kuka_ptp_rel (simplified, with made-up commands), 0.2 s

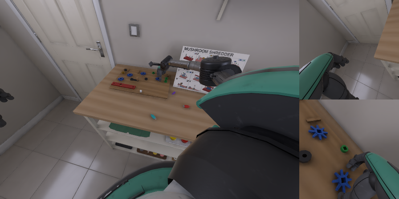R joints 71 56 -87 49 -113 39 -139, 597 -558 27, 1 1 -100, 83 -55 0, 61, tips 15 9 124, 24 85 126, 6 85 125, -10 40 66, -21 39 60. L joints 53 41 -30 118 44 -104 42, 486 189 279, 0 0 -100, -100 0 0, 96, tips 15 12 123, 21 -106 124, 4 -106 125, -13 -107 122, -28 -104 102. Torso joints 352. Base. Head -37 46. Camera 78 -49 529, 53 -42 -74, -60 -80 2

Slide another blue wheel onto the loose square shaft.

R: PTP_REL {A1 -0.52, A2 -0.68, A3 0.03, A4 -1.17, A5 0.36, A6 -0.65, A7 -0.42}
R: GRIP(61.6)
L: PTP_REL {A1 0.08, A2 -0.10, A3 -0.10, A4 -0.11, A5 -0.06, A6 -0.01, A7 -0.01}
